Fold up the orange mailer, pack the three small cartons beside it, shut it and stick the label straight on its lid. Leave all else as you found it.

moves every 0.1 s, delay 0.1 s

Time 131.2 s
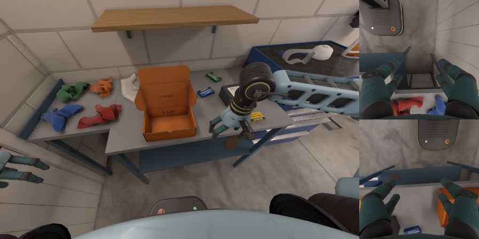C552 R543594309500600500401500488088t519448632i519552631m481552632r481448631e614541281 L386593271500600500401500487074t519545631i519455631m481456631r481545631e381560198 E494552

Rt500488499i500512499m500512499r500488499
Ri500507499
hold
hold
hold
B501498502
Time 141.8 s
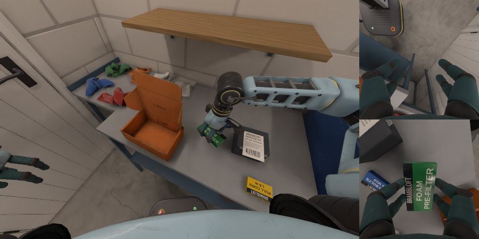C552 R531603313500600501426501433052t519467630i519535631m481534631r481466631e605542293 L386593271500600500401500487074t519545631i519455631m481456631r481545631e381560198 E494552

R463485448498483501500
R462485449499483501500e460485523
R457486457499484500500e449483525
R450488468499486500500e441484524
R445492490499490501500
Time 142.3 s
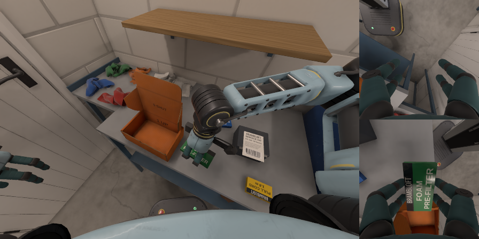C552 R514597291500600501445501416052t519467630i519535631m481534631r481466631e589536303 L386593271500600500401500487074t519545631i519455631m481456631r481545631e381560198 E494552

R442496510499495501500
R443500524
R444501530
R445501532
R446501533
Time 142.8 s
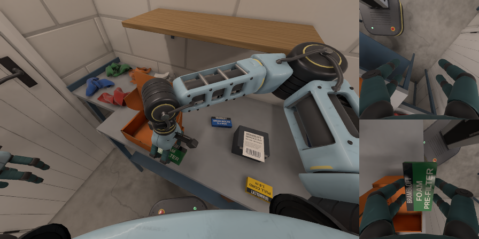C552 R488595294501600500453500412052t519467630i519535631m481534631r481466631e563534309 L386593271500600500401500487074t519545631i519455631m481456631r481545631e381560198 E494552

R455503537
R467504541
R482505544
R493507543
R499516536
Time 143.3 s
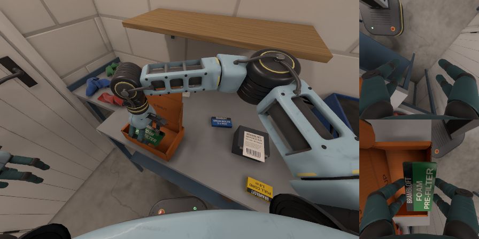C552 R470596312501600499453500412052t519467630i519535631m481534631r481466631e547537309 L386593271500600500401500487074t519545631i519455631m481456631r481545631e381560198 E494552

R500525527
R500535515
R501541506
R501542500
R501540499
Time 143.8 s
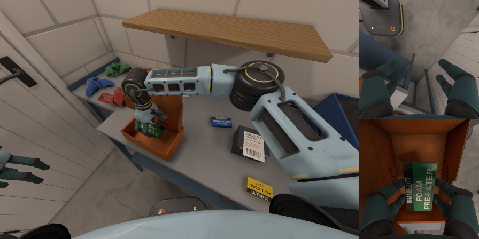C552 R469608323500600499453500412052t519467630i519535631m481534631r481466631e544544309 L386593271500600500401500487074t519545631i519455631m481456631r481545631e381560198 E494552

R501532499
R501523499
R501513499
R501505499
hold
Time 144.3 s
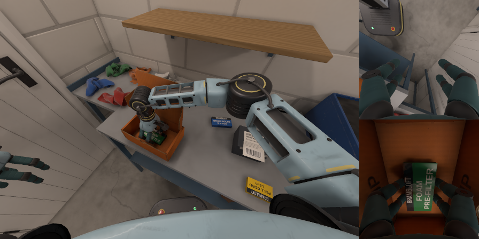C552 R469622323500600500453500412052t519467630i519535631m481534631r481466631e543551309 L386593271500600500401500487074t519545631i519455631m481456631r481545631e381560198 E494552

hold
hold
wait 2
R502499499
hold
hold
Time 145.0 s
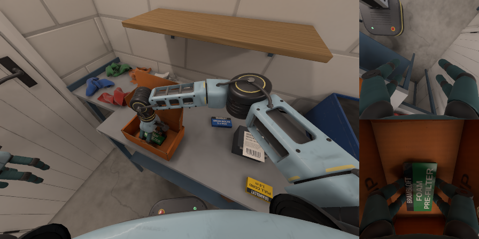C552 R470622323500600500453500412052t519467630i519535631m481534631r481466631e543551309 L386593271500600500401500487074t519545631i519455631m481456631r481545631e381560198 E494552

R501499500
hold
hold
hold
hold
Rt500505499i500493499m500492499r500507499
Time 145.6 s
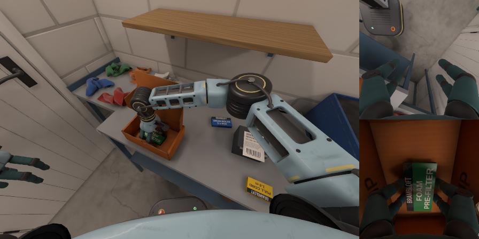C552 R470622323500600500453500412054t518466630i519536631m481535631r481466631e543551309 L386593271500600500401500487074t519545631i519455631m481456631r481545631e381560198 E494552

Rt499500500i500499500m500501500r500501500
Rt500498500i500502500m500502500r500498500
Rt500496500i500504500m500504500r500496500
Rt501494500i500505500m500505500r500494500
Rt500494500i500505500
Rt500497500i500502500m500502500r500497500
hold
R501487499i500499500
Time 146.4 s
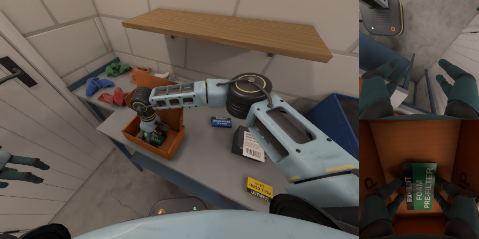C552 R470622323500600500453500412066t519460630i519541631m481541631r481460631e543551309 L386593271500600500401500487074t519545631i519455631m481456631r481545631e381560198 E494552

R501465499
R501446495
R501440489
R502450475
R504466457
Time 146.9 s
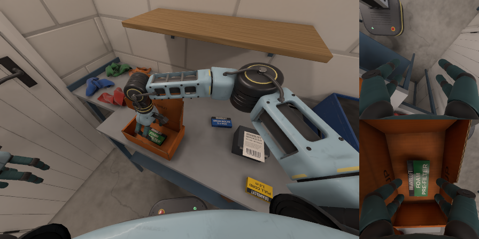C552 R470606322500600500453500412065t518460630i519541631m481541631r481460631e545543309 L386593271500600500401500487074t519545631i519455631m481456631r481545631e381560198 E494552

R514480447
R529489447
R544493454
R553496459
R557496463
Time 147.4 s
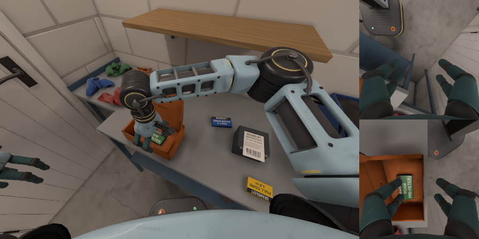C552 R478596302499600501453501412065t518460630i519541631m481541631r481460631e555536310 L386593271500600500401500487074t519545631i519455631m481456631r481545631e381560198 E494552

R557496464
R559498469t500498500i500501500m500502500r500498500
R561501479499498499500
R559505498499496499500t500497500i500502500m500503500r500497500
R553510520499493499500i500502500m500502500
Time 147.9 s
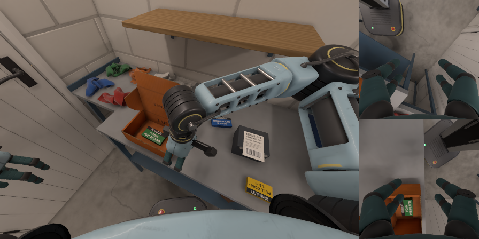C552 R504595288499600501453500412067t518458630i519541631m481542631r481459631e579535307 L386593271500600500401500487074t519545631i519455631m481456631r481545631e381560198 E494552

R547514538499491499500t500498500i500503500m500502500r500497500
R542516547499491499500m500502500
R540516550500491499500t500498500i500503500m500503500r500497500e534511477
R540516551500491499500
R540515552501490499500t500497500i500503500m500503500r500497500
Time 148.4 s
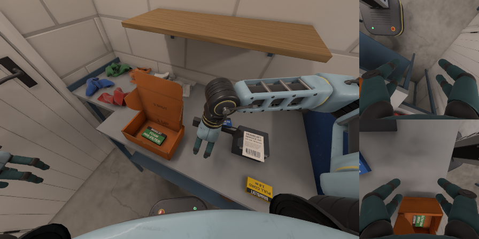C552 R524600303499600499465499406072t518456630i519544631m481544631r481455631e601542296 L386593271500600500401500487074t519545631i519455631m481456631r481545631e381560198 E494552

R540516552501490499500r500498500
R540515552501490499500t500497500i500503500m500503500r500497500
R540514552501491499500
R540511552501491499500i500502500
R540507552502491499500
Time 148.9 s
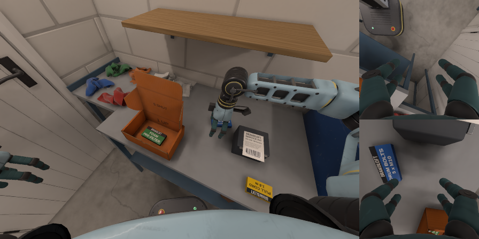C552 R541607327499600499479498402079t518452631i519547631m481548631r481452631e608546290 L386593271500600500401500487074t519545631i519455631m481456631r481545631e381560198 E494552

R533504542502492500500
R521502524
R509501509
hold
hold
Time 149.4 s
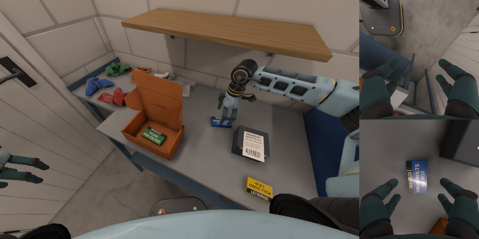C552 R553609343499600499489499401081t518452631i519548631m481548631r481452631e608547289 L386593271500600500401500487074t519545631i519455631m481456631r481545631e381560198 E494552

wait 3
R500500499
hold
hold
R500513500500500499500t500504500i500496500m500496500r500504500e497500503
R500525501t500508501i500491501m500491501r500509501
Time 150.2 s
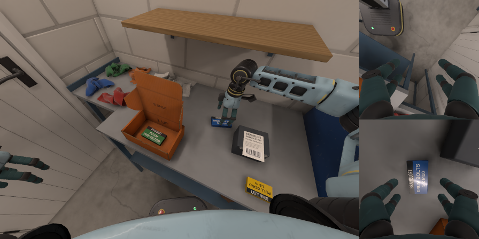C552 R553609343499600500489500401081t518452631i519548631m481548631r481452631e608547290 L386593271500600500401500487074t519545631i519455631m481456631r481545631e381560198 E494552

R500529501t500504500i500497500m500497500r500503500
R501525500t500500501
R501521499t500498500
R501518499
R501512499
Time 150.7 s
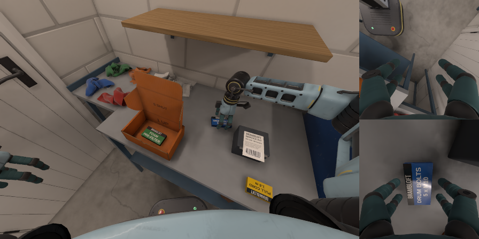C552 R553621344500600500489500401073t518455631i519545631m481545631r481455631e607550291 L386593271500600500401500487074t519545631i519455631m481456631r481545631e381560198 E494552

R500506499
R500501499
hold
Rt500505500i500495500m500495500r500505500
hold
Rt500505500i500495500m500495500r500505500
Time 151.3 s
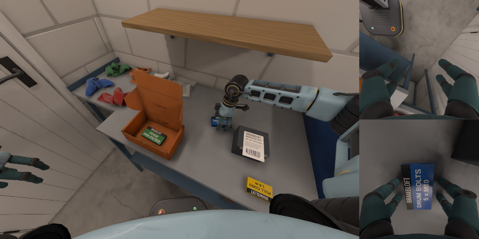C552 R553623344500600500489500401072t518456631i519544631m481544631r481456631e606551291 L386593271500600500401500487074t519545631i519455631m481456631r481545631e381560198 E494552

Rt500505500i500495500m500495500r500505500
Rt500505500i500495500m500495500r500505500
Rt500505500i500495500m500495500r500505500
Rt500505500i500495500m500495500r500505500
Rt500500499i500495500m500495500r500505500
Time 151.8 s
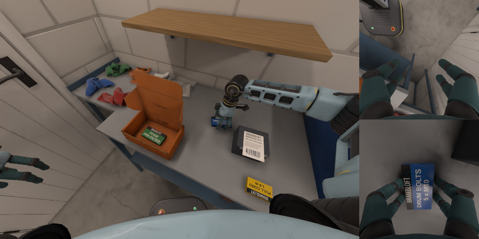C552 R553623344500600500489500401057t519464631i519537631m481537631r481463631e606551291 L386593271500600500401500487074t519545631i519455631m481456631r481545631e381560198 E494552

Rt500499500i500495500m500495500r500505500
Rt500501500i500499500m500499500r500501500
Rt500506500i500494499m500494499r500507499
Rt500510499i500488498m500488498r500513498
Rt500511498i500484497m500484497r500517497
Ri500484497m500484497
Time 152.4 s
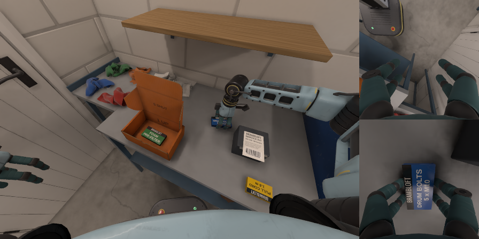C552 R553623344500600500489500401050t519467631i519533631m481533631r481467631e606551291 L386593271500600500401500487074t519545631i519455631m481456631r481545631e381560198 E494552

hold
Ri500484497m500484497
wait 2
R500485499
R500472496500499500500
R496465485500497500500
R491467471500495500500
R486470458500493500500
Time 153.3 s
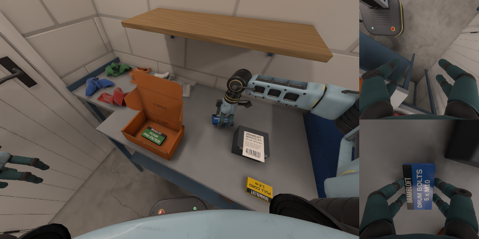C552 R553616342500600500490500400050t519467631i519533631m481533631r481467631e608549290 L386593271500600500401500487074t519545631i519455631m481456631r481545631e381560198 E494552

R484473451500492500500
R484470449499491500500
R484466451499491500500e506488491
R484466450499490500500e505486492
R484471451499491500500
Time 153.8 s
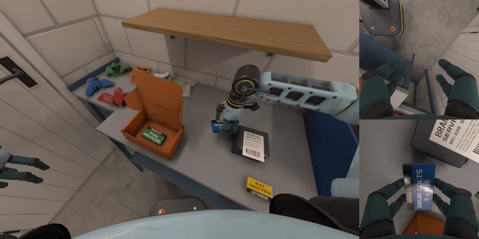C552 R546602322500600501503501400050t519467631i519533631m481533631r481467631e613545284 L386593271500600500401500487074t519545631i519455631m481456631r481545631e381560198 E494552

R489482465
R495492482499497500500
hold
hold
hold
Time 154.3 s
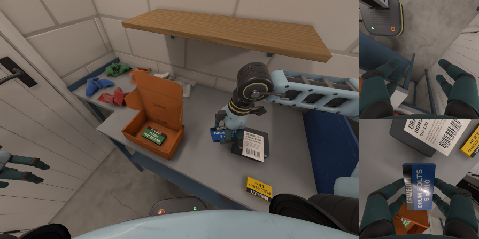C552 R542594309500600501511501401050t519467631i519533631m481533631r481467631e613542283 L386593271500600500401500487074t519545631i519455631m481456631r481545631e381560198 E494552

hold
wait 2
R500499499
hold
hold
B500502498
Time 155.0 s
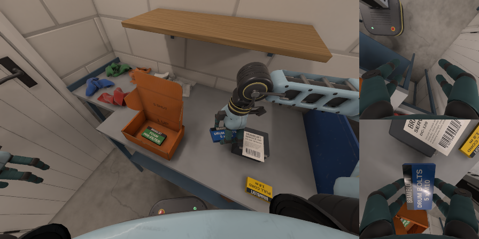C552 R541594309500600500511500401050t519467631i519533631m481533631r481467631e613542283 L386593271500600500401500487074t519545631i519455631m481456631r481545631e381560198 E494552

B499509491
B497519482
R498498498500500500500 B496529472
B495537464
B494545457
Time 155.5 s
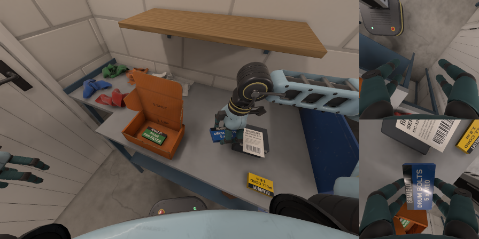C552 R541595308500600500511500401050t519467631i519533631m481533631r481467631e612542283 L385593271499600500401499487074t519545631i519455631m481456631r481545631e379560197 E494552

B494552450
B494557445
B494561441
B494563439
B494564438
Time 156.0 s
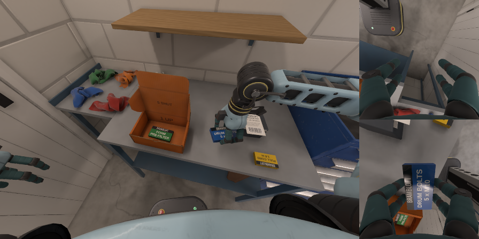C552 R541594309500600500511500401050t519467631i519533631m481533631r481467631e613542283 L386593271500600500401500487074t519545631i519455631m481456631r481545631e380560198 E494552

B493563439
B494561441
B494557445
B494552450
B495545456
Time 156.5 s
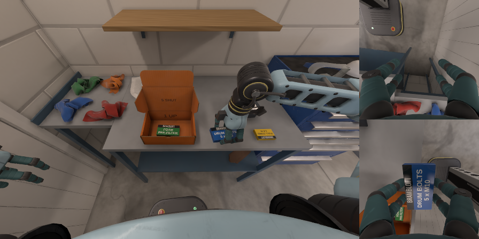C552 R542594309500600500511500401050t519467631i519533631m481533631r481467631e614542283 L386593271500600500401500487074t519545631i519455631m481456631r481545631e381560199 E494552

B496537463
B496529472
B497519481
B499509490
hold
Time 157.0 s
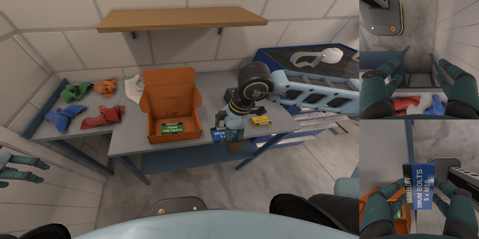C552 R542594309500600500511500401050t519467631i519533631m481533631r481467631e615542283 L386593271500600500401500487074t519545631i519455631m481456631r481545631e382560198 E494552

hold
hold
hold
R496499499
R479500505
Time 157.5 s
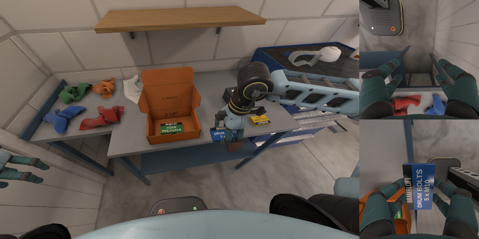C552 R541594309500600500511500401050t519467631i519533631m481533631r481467631e613542283 L386593271500600500401500487074t519545631i519455631m481456631r481545631e380560198 E494552

R459500511500499500500
R444500516
R438500516500498500500
R438500516
R440500516501498501500e444493530
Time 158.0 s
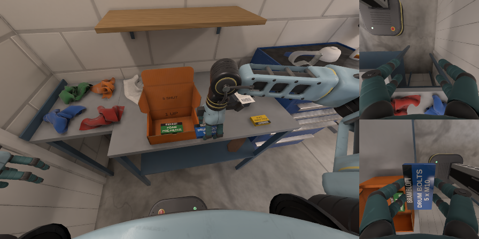C552 R524595314501600499513499401050t519467631i519533631m481533631r481467631e598539297 L386593271500600500401500487074t519545631i519455631m481456631r481545631e381560198 E494552

R444501519
R448502523
R457503527501499501500
R466504530
R474509531
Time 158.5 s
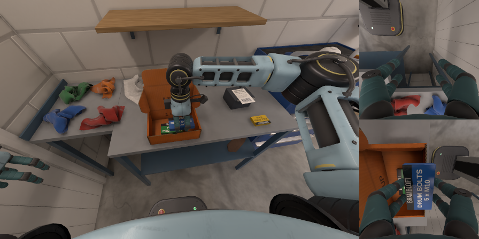C552 R499596323501600499515499401050t519467631i519533631m481533631r481467631e574538308 L386593271500600500401500487074t519545631i519455631m481456631r481545631e381560198 E494552

R480514529
R487525519
R495534509
R500539502
R502537500
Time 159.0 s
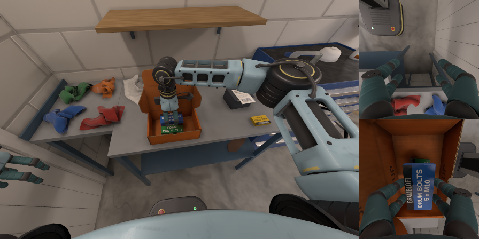C552 R490605334501600499515499401050t519467631i519533631m481533631r481467631e562543310 L386593271500600500401500487074t519545631i519455631m481456631r481545631e381560198 E494552

R501531499
R501522499
R501512499
hold
hold
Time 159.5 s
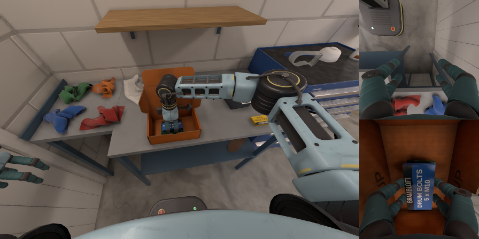C552 R490618334501600500515500401050t519467631i519533631m481533631r481467631e562549311 L386593271500600500401500487074t519545631i519455631m481456631r481545631e381560198 E494552

hold
hold
hold
R501499500
R502499500
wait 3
Rt500507499i500488498m500488498r500511498
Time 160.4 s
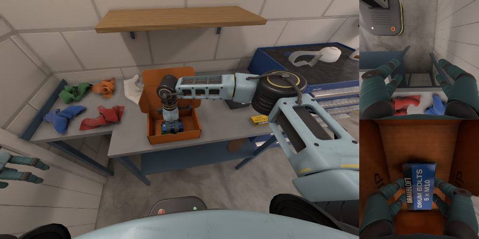C552 R490618334500600500515500401050t519467631i519533631m481534631r481467631e562549311 L386593271500600500401500487074t519545631i519455631m481456631r481545631e381560198 E494552

Rt500502500i500496500m500496500r500504500
Rt500499500i500501500m500501500r500499500
Rt500497500i500503500m500503500r500497500
Rt500495500i500505500m500505500r500495500
Rt500494500i500505500m500505500r500494500
Rt500496500r500496500
Ri500502500m500502500
R501496499
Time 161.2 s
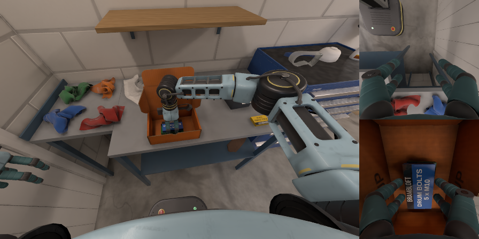C552 R490618334500600500515500401062t519461631i519539631m481539631r481461631e562549311 L386593271500600500401500487074t519545631i519455631m481456631r481545631e381560198 E494552

R501476499
R503456498
R510448489
R519454478
R531467468
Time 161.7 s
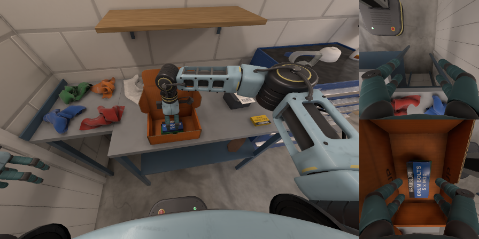C552 R491606333500600500515500401063t519460631i519539631m481540631r481461631e564544310 L386593271500600500401500487074t519545631i519455631m481456631r481545631e381560198 E494552

R543479466
R554488475
R562493488e555497479
R565495499e555498474
R566497503
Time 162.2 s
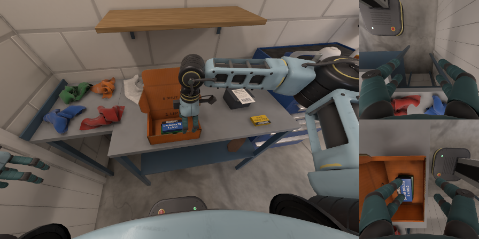C552 R510596322500600501515501401063t519460631i519539631m481540631r481461631e585539305 L386593271500600500401500487074t519545631i519455631m481456631r481545631e381560198 E494552

R567497505
R567498505t500498500i500502500m500502500r500498500
R567500508
R566502510t500497500i500503500m500503500r500497500
R565506514r500497500
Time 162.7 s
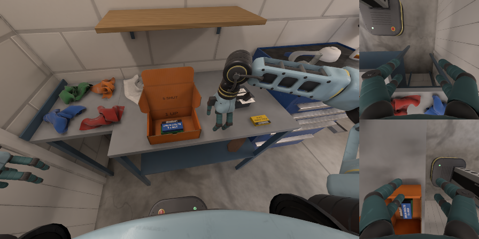C552 R540594325499600501515501401065t518459631i519540631m481541631r481460631e608541289 L386593271500600500401500487074t519545631i519455631m481456631r481545631e381560198 E494552

R564509517500499499500t500497500i500504500m500503500r500496500
R563511520i500503500m500503500
R563512521500499499500t500497500i500504500m500504500r500496500
R562512521
R562512521500499499500t500497500i500503500m500504500r500497500
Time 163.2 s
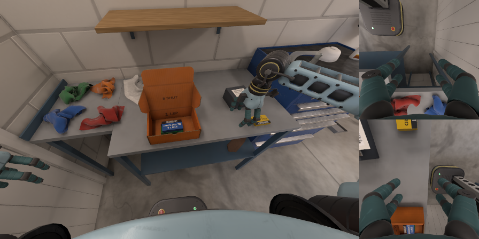C552 R568598333499600500516500401073t518455631i519544631m481544631r481456631e618546275 L386593271500600500401500487074t519545631i519455631m481456631r481545631e381560198 E494552

R562512521
R563512521t500498500i500502500r500498500
R563513521501499499500e500500497
R559512520t500499500
R541508514
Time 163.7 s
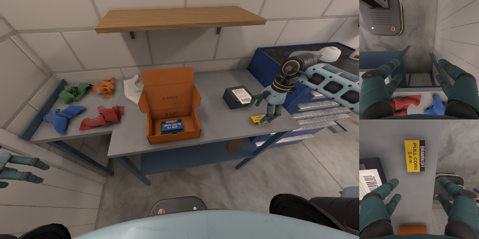C552 R595604343499600499517500402079t518452631i519547631m481548631r481453631e621548271 L386593271500600500401500487074t519545631i519455631m481456631r481545631e381560198 E494552

hold
hold
hold
hold
R501500499
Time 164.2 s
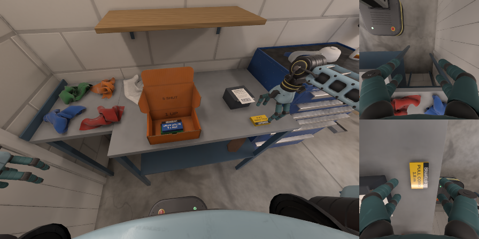C552 R606606347499600500518500402080t518452631i519548631m481548631r481452631e620548272 L386593271500600500401500487074t519545631i519455631m481456631r481545631e381560198 E494552

hold
R501508499t500502500i500498500m500498500r500502500
R501522499t500506500i500492500m500492500r500508500
R501532499t500502500i500498500m500498500r500502500
R501533499t500506500i500492500m500492500r500508500
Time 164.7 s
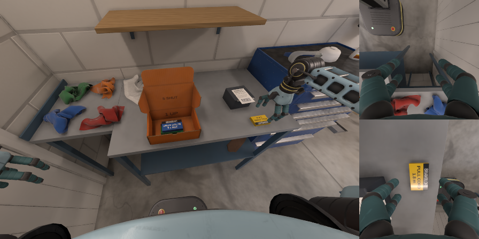C552 R606609347500600500518500402076t518454631i519546631m481546631r481454631e620549272 L386593271500600500401500487074t519545631i519455631m481456631r481545631e381560198 E494552

R501530499t500500501i500501500m500501500r500499500
R500526499t500499500
R500520499t500498500
hold
hold
